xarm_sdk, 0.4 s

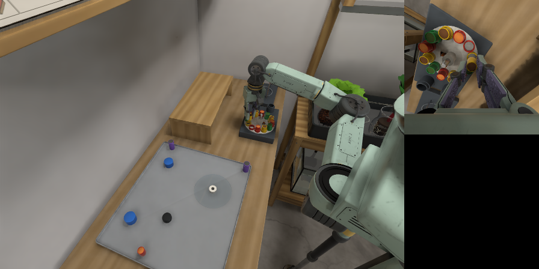R 656 -295 113, 0 0 -100, 62 78 0, 20. Base. Camera 295 427 762, 49 -51 -71, -74 -67 -3
arm.set_servo_cartesian([655.9, -295.1, 113.4, -179.9, 0.3, 141.3])
arm.set_gripper_position(142)
base.move(0.0, 0.0, 0.0)

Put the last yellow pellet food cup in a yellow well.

arm.set_servo_cartesian([657.7, -294.6, 94.7, -180.0, 0.2, 141.3])
arm.set_gripper_position(109)
